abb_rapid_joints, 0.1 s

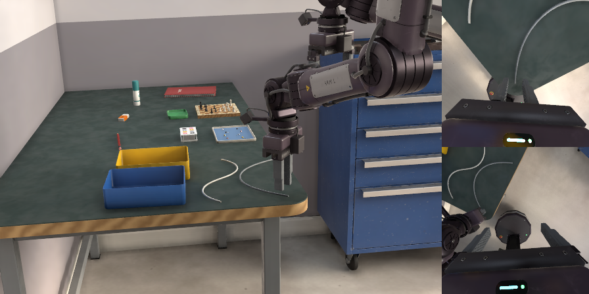R joints 4 -5 -19 103 -12 -109 30, 439 -68 235, 0 0 -100, 0 -100 0, 110. L joints 3 -4 -19 72 11 -76 25, 438 99 34, 0 0 -100, 30 -96 0, 29. Torso joints 945. Camera -375 988 505, 72 -62 -30, -66 -75 -4
T_ROB_R: MoveAbsJ [4.3,-5.3,-18.8,102.7,-11.6,-108.8,30.2], vmax, fine, tool0;
T_ROB_R: g_MoveTo 110.0;
T_ROB_L: MoveAbsJ [3.2,-3.7,-18.6,72.2,11.2,-76.1,25.1], vmax, fine, tool0;
T_ROB_L: g_MoveTo 29.4;
Set_torso [945.1];

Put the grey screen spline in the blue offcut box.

T_ROB_L: MoveAbsJ [4.1,-4.4,-17.8,68.3,10.9,-73.3,25.3], vmax, fine, tool0;
